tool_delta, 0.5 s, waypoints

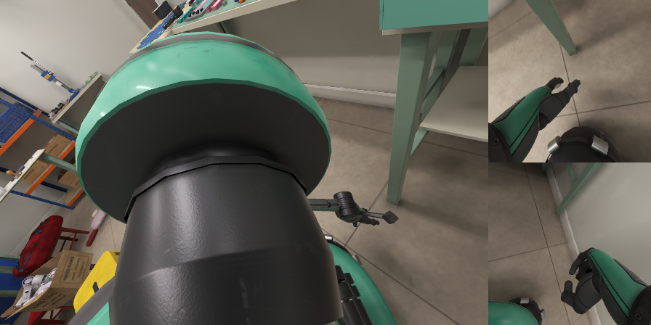R 180 529 -246, -32 94 -6, 94 31 -16, 5, tips 18 32 106, 18 61 108, 7 44 74, -10 40 66, -21 39 60. L -2 795 179, -23 83 -51, -34 -56 -76, 18, tips 69 -88 86, 31 -140 99, 3 -101 135, -23 -147 95, -49 -123 83. Base. Head 80 49. Camera 981, -41 71 58, 86 50 0

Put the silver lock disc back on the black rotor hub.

R500500500500500500501t500500500i500500500m500500500r500500499l500501499 L500500500500500500499t500500500i498501501m500498500r502500500l500499499 B509406645 E499500
